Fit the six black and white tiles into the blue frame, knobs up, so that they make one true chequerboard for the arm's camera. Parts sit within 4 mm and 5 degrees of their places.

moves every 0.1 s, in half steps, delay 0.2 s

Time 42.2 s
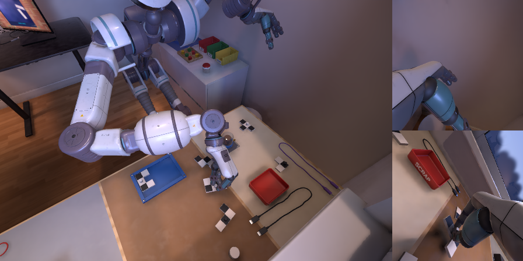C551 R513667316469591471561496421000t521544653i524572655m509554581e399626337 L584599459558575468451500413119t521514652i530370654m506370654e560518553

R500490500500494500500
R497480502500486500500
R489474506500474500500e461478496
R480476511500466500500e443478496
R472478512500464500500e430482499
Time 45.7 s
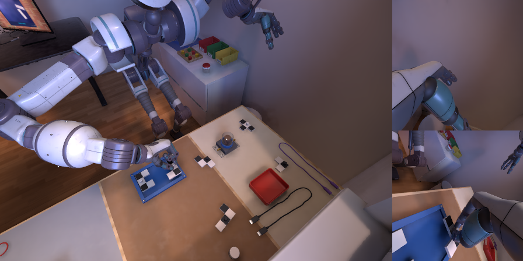C551 R470667337540590483550494587000t522544653i524572655m509555580e332613353 L584599459558575468451500413119t521514652i530370654m506370654e560518553

hold
R496502498
R495504497
R495504497
hold
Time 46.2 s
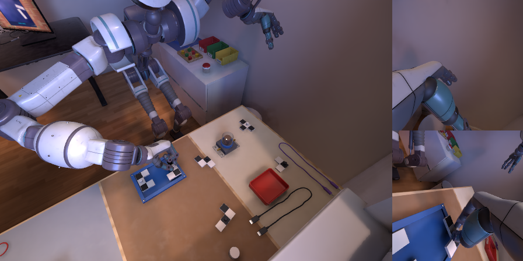C551 R469668337540590483550494587000t522544653i524572655m509555580e332613353 L584599459558575468451500413119t521514652i530370654m506370654e560518553

R500506500
R500510500
R500510500
R500508500
R500508500
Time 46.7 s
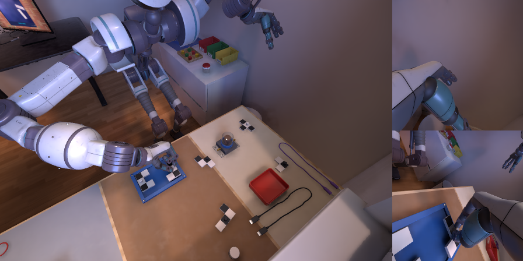C551 R469670336540590483550494587000t522544653i524572655m509555580e331613353 L584599459558575468451500413119t521514652i530370654m506370654e560518553

R503510500
R503510500
R503508500
hold
hold
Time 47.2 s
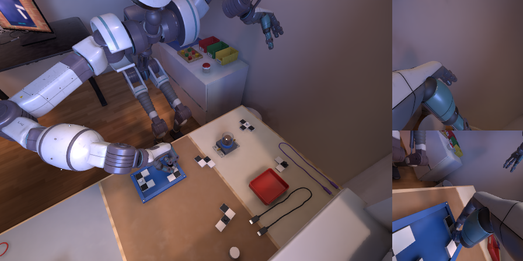C551 R469672337540590483550494587000t522544653i524572655m509555580e332614353 L584599459558575468451500413119t521514652i530370654m506370654e560518553

R502502499t501504499i500497499
R502500499t500501500i500501500
R500498500t500499500
R500496500
Rt500499500i500501500
R500496500t500499500
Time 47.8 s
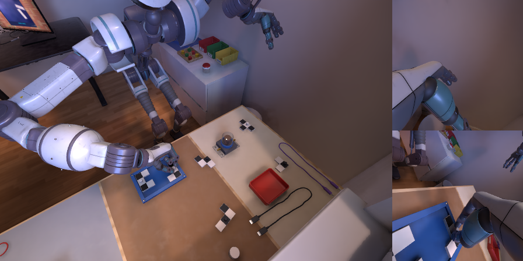C551 R469671336540590483550494587001t521543653i524573655m509555580e332614353 L584599459558575468451500413119t521514652i530370654m506370654e560518553

R500494500t500495500i499505500m500500501
R500490500t500493500i499507500m500498504
R500478500m500497506
R500462500500496500500m500500508
R508442507500488500500m500501506e513484490
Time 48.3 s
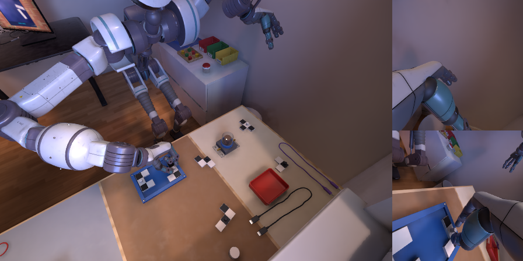C551 R469669336540590483550494587010t521536653i523580655m509553584e332614353 L584599459558575468451500413119t521514652i530370654m506370654e560518553

R521428514500480500500m500502504
R542428528500474500500m500500503
R564438541501470502500m499500503
R578454550500470503500e595504455
R585468555498472501500e602502457
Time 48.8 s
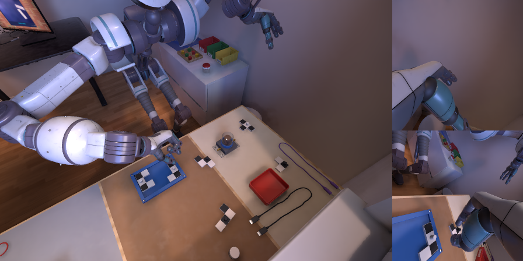C551 R475653341543590490536494593012t521535653i523581655m509554591e338612349 L584599459558575468451500413119t521514652i530370654m506370654e560518553

R587478561500472500500e608506463
R587486561500470500500e612508467
R587490558500470500500e614510473
R589494560500470500500e618508478
R589496560498472501500e620504484
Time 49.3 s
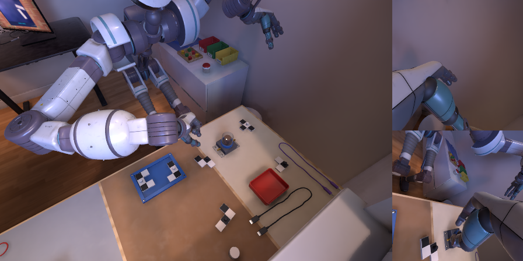C551 R498646357543590501509495599012t521535653i523581655m508554592e365613338 L584599459558575468451500413119t521514652i530370654m506370654e560518553

R589498560498472501500e621504491
R589500560500472500500e621506498
R587504561500470500500e623504504
R587508561498470501500e624502511
R589508560497472500500e625502518
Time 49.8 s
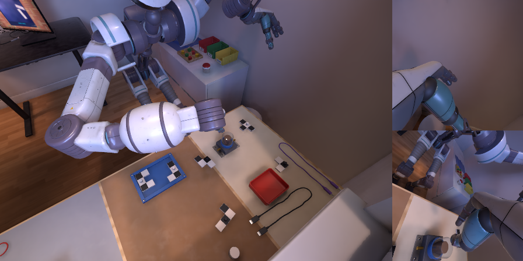C551 R524646375540591514479495598012t521535653i523581655m508554592e404615335 L584599459558575468451500413119t521514652i530370654m506370654e560518553

R589514560499472498500e622504525
R587520558499472498500e619502531
R583530556497472500500e617506537
R577540551497472500500e609512544
R561556541500474500500e588520543
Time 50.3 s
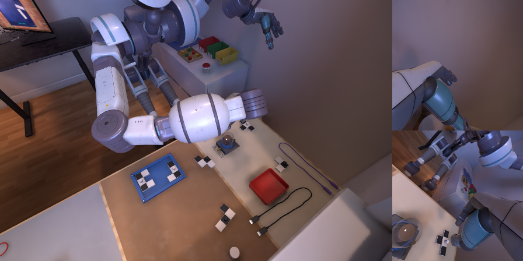C551 R545650389536591522456495590012t521535653i523581655m508554592e430616340 L584599459558575468451500413119t521514652i530370654m506370654e560518553

R542562528500478500500e564522536
R521556514497484500500
R508544504497488500500
R503524500499494498500
R500508500
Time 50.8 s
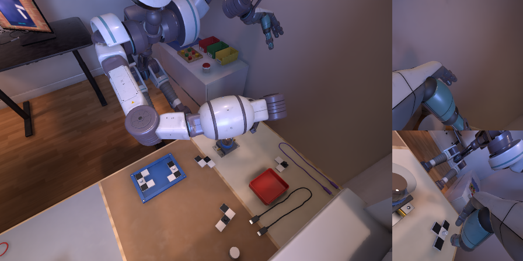C551 R557664397530591529439495579012t521535653i523581655m508554592e452621350 L584599459558575468451500413119t521514652i530370654m506370654e560518553

hold
hold
R500514500
R500528500
R498530501
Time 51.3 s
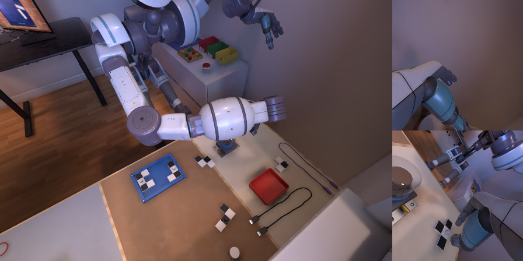C551 R557667397530591529437496578012t521535653i523581655m508554592e452623351 L584599459558575468451500413119t521514652i530370654m506370654e560518553

R500522500t500502500i500497500e497504500
R500514500t500505500i501494500
R500508500i501494500
R500506500t500505500i501493500
Rt500504500i500494500
